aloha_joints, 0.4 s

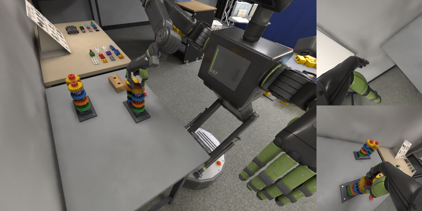R joints 127 26 -114 112 -92 94 -56, 457 -137 179, 0 0 -100, 69 -72 0, 15, tips 16 31 125, 24 57 125, 5 64 126, -10 43 56, -22 42 51. L joints 117 71 -74 112 90 -97 40, 417 327 309, 0 0 -100, -100 0 0, 96, tips 15 12 123, 21 -106 124, 4 -106 125, -13 -107 122, -28 -104 102. Torso joints 337. Base. Camera 669 310 565, -42 -57 -71, -84 53 7
[2.043, 1.239, -1.294, 1.951, 1.562, -1.696, 0.704, 1.00, 0.015, 0.012, 0.123, 0.021, -0.106, 0.124, 0.004, -0.106, 0.125, -0.013, -0.107, 0.122, -0.028, -0.104, 0.102, 2.225, 0.458, -1.993, 1.954, -1.603, 1.638, -0.981, 0.15, 0.016, 0.031, 0.125, 0.024, 0.057, 0.125, 0.005, 0.064, 0.126, -0.010, 0.043, 0.056, -0.022, 0.042, 0.051, 0.337, 0.000, 0.000, 0.000]

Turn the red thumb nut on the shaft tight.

[2.042, 1.239, -1.295, 1.950, 1.562, -1.695, 0.703, 1.00, 0.015, 0.012, 0.123, 0.021, -0.106, 0.124, 0.004, -0.106, 0.125, -0.013, -0.107, 0.122, -0.028, -0.104, 0.102, 2.225, 0.457, -1.994, 1.953, -1.601, 1.641, -0.978, 0.46, 0.015, 0.016, 0.124, 0.024, 0.077, 0.125, 0.004, 0.078, 0.126, -0.010, 0.041, 0.060, -0.022, 0.040, 0.054, 0.337, 0.000, 0.000, 0.000]
